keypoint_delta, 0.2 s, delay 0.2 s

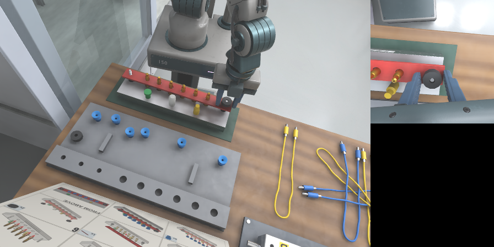R 166 523 401, 1 100 1, 99 0 -15, 37. Camera 588, 8 85 52, 100 -9 0

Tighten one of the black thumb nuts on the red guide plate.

R500500500522500497478500503
